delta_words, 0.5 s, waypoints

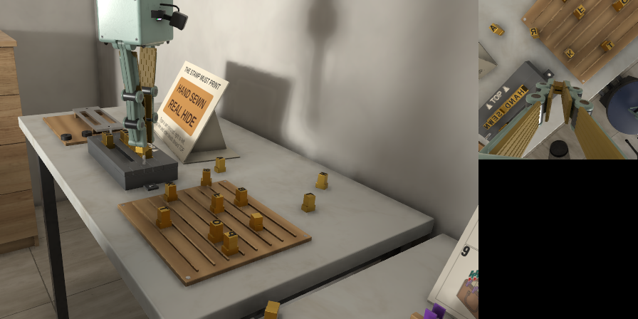R -168 252 759, 1 100 -1, -30 -1 -95, 15. Camera 369, 2 36 93, 100 -6 0

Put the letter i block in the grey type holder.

R left 87 down 5 away 126 tipaway 1 cw 36 close 15
